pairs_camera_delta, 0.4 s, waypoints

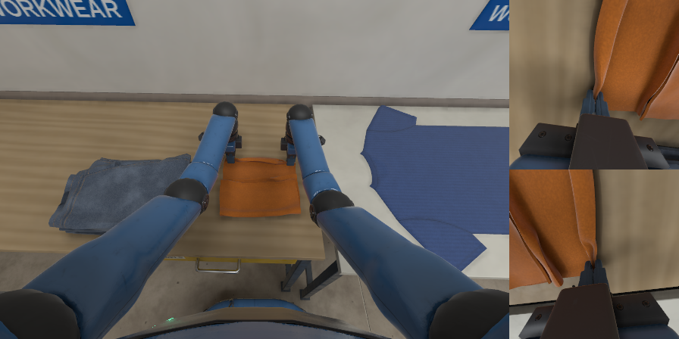R 139 -32 906, 0 60 80, 3 -80 60, 6. L -92 -41 914, 0 60 80, -3 80 -60, 5. Base. Head 0 55. Camera 1544, 0 -57 -82

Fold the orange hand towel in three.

R: position x=+2 y=-23 z=+0 rotation rx=+7.4 ry=+0.0 rz=+0.0 grip=-2 | L: position x=+0 y=-21 z=-3 rotation rx=+7.4 ry=+0.0 rz=+0.0 grip=+1 | base forward=+0 left=+0 turn_left=+0.0 | head pan=+0.1 tilt=+0.0
